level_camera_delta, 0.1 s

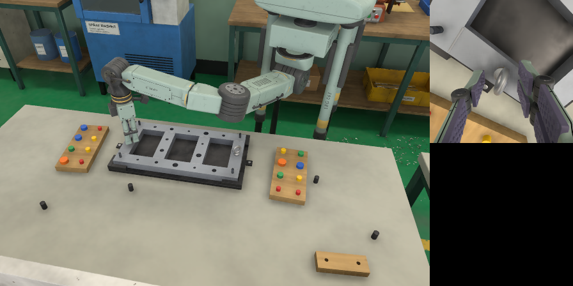R -295 741 900, 0 100 0, 46 0 -89, 42. Base. Camera 806, 0 66 76, 100 -1 0

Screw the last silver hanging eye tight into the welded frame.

R500499500500443500501 B500500500
